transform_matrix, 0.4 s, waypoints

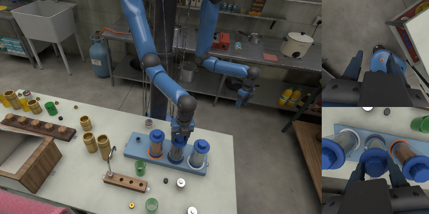R 608 -4 214, 1 0 -100, 2 -100 0, 54. L 341 451 151, 8 3 -100, 43 -90 0, 56. Base. Camera 1099 -192 925, -70 12 -70, 12 99 6
right matrix: 1.000 0.018 0.005 0.608 0.018 -1.000 0.000 -0.004 0.005 0.000 -1.000 0.214; gripper: 0.054
left matrix: 0.900 0.429 0.081 0.341 0.428 -0.903 0.035 0.451 0.088 0.003 -0.996 0.151; gripper: 0.056
base: 0.000 0.000 0.000

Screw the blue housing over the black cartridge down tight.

right matrix: 0.653 0.757 0.003 0.607 0.757 -0.653 -0.001 -0.004 0.002 0.003 -1.000 0.214
base: 0.000 0.000 0.001
